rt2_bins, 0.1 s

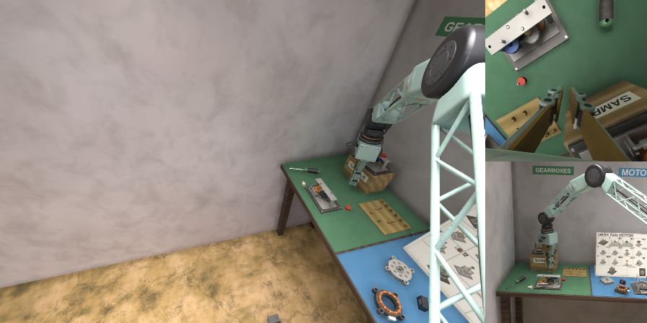R 953 134 901, -2 -6 -100, 99 11 -3, 15. Camera 53 255 1598, 66 41 -63, 53 -85 0

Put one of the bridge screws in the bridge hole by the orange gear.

0 133 125 120 127 127 140 233
